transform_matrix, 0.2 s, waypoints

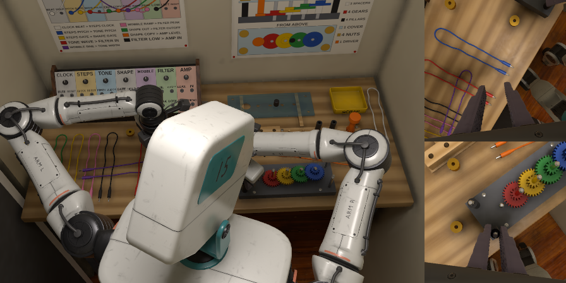R 405 -5 70, 19 -9 -98, -43 -90 0, 17. L 359 220 148, 0 0 -100, -56 -83 0, 36. Base. Camera -210 -135 1178, 54 20 -82, 30 -95 -3
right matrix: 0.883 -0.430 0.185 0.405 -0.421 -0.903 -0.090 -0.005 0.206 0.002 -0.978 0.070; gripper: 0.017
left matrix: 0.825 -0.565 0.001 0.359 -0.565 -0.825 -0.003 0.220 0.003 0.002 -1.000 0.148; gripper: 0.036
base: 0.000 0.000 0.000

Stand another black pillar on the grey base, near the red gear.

right matrix: 0.883 -0.430 0.185 0.405 -0.421 -0.903 -0.091 -0.005 0.206 0.002 -0.978 0.070; gripper: 0.027
left matrix: 0.825 -0.565 0.003 0.359 -0.565 -0.825 -0.004 0.220 0.004 0.002 -1.000 0.148
